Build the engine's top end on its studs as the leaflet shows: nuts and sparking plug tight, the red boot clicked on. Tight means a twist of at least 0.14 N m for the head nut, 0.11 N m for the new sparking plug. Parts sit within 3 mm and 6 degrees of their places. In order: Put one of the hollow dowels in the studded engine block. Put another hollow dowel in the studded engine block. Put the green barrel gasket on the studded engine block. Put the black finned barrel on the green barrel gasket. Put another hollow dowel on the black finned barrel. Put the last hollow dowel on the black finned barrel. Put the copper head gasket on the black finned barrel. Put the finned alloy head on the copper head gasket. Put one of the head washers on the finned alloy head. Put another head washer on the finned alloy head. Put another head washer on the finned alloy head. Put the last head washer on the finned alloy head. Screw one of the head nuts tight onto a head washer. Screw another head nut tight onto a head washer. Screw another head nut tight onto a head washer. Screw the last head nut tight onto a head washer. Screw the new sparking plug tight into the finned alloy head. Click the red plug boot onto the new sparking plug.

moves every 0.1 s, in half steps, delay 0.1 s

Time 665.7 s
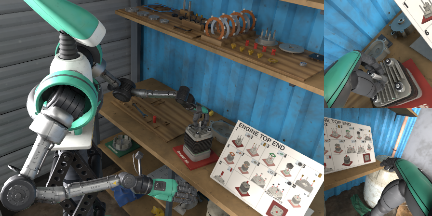C532 R524720456547581536588460474096t515479618i521615619m504616620r488616616l472611597e402681412 L554715559502600500415502448013t515467624i524439625m505438625r490460560l479460554e460687589

Ll500500498
Lr500499497l500500498
hold
Lr500499498l500499499
L498498501
hold
Lr500499499l500499499
Lt502483494i498510497m500508497
Lt502482494r499499499
L498498501500506500500t502481493i498511496m500509496r499499499
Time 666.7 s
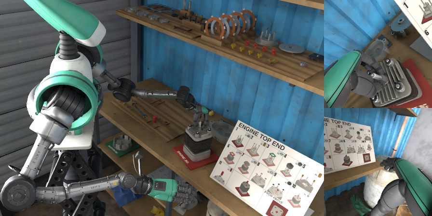C532 R525720456547581536588460474096t515479618i521615619m504616620r488616616l472611597e402681412 L554715559502600500415502448013t515467624i524439626m505438625r490458556l478459551e460687589

L498498501500518500500
L498498501500526500500t502479492i498512495m500510495
L498498501500528500500t502477491i497512495m500511495
L498498501500528500500
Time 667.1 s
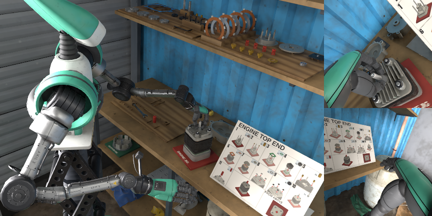C532 R525720456547581536588460474096t515479618i521615619m504616620r488616616l472611597e402681412 L554715559502600500410502457012t516466624i524440625m505438625r490457556l478458551e458687592

L498498501500528500500i497512496
L501498502500522500500t500478491
L501498502500512500500
hold
